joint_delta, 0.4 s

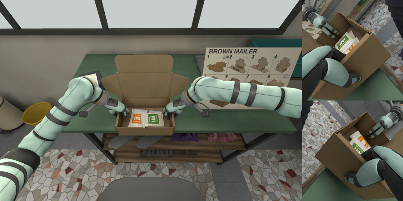R joints 65 56 -73 107 110 -53 -22, 413 -91 905, 0 1 -100, 0 100 1, 3, tips 12 33 104, 18 48 104, 2 49 104. L joints 31 35 -22 107 107 -106 -13, 413 134 907, 0 0 -100, 0 100 0, 3, tips 12 -32 104, 17 -47 104, 2 -47 105. Torso joints 286. Base. Head 0 47. Camera 115 -3 1408, 62 0 -79, 0 -100 0

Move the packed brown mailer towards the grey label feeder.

R510463510416544471457497t505535477i498476486m502487493 L542482498415501502458497t506463476i499524485m503514492 B500500500 E499500
